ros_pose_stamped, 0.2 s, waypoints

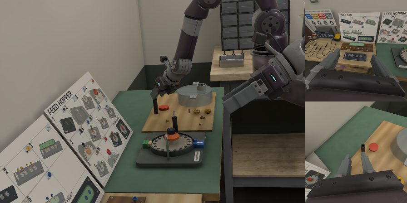R 440 -426 122, 35 -66 -66, -89 -46 -1, 32. L 400 349 338, 85 -15 -50, -29 -93 -23, 94. Base. Camera 699 1215 678, -13 -93 -33, -98 18 -10
right_pose: {position: {x: 0.4401, y: -0.4262, z: 0.1220}, orientation: {x: 0.778, y: -0.476, z: 0.352, w: 0.212}}
right_gripper: {position: 0.0320}
left_pose: {position: {x: 0.3997, y: 0.3490, z: 0.3384}, orientation: {x: -0.845, y: 0.187, z: -0.500, w: 0.024}}
left_gripper: {position: 0.0940}
base: {forward: 0.0000, left: 0.0000, turn_left: 0.000}

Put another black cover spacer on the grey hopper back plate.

right_pose: {position: {x: 0.4463, y: -0.4974, z: 0.1204}, orientation: {x: 0.765, y: -0.483, z: 0.363, w: 0.226}}
left_pose: {position: {x: 0.3998, y: 0.3485, z: 0.3385}, orientation: {x: -0.844, y: 0.190, z: -0.501, w: 0.021}}
base: {forward: 0.0000, left: -0.0005, turn_left: -0.001}
